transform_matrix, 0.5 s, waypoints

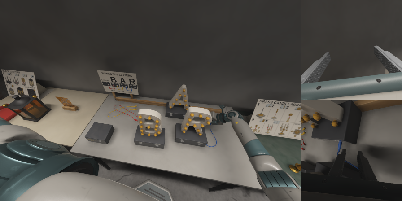R 720 -147 74, 19 66 -73, 21 -75 -63, 33. L 373 464 838, 98 -21 -7, -21 -98 -6, 128. Base. Camera 130 32 781, 66 26 -71, 37 -93 0
right matrix: 0.960 0.210 0.187 0.720 0.035 -0.750 0.661 -0.147 0.279 -0.628 -0.727 0.074; gripper: 0.033
left matrix: 0.057 -0.214 0.975 0.373 -0.071 -0.975 -0.209 0.464 0.996 -0.057 -0.071 0.838; gripper: 0.128
base: 0.000 0.000 0.000

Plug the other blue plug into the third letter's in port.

right matrix: 0.760 0.251 0.599 0.737 0.114 -0.959 0.258 -0.267 0.640 -0.128 -0.758 0.082
left matrix: 0.058 -0.213 0.975 0.373 -0.071 -0.975 -0.209 0.464 0.996 -0.057 -0.071 0.838
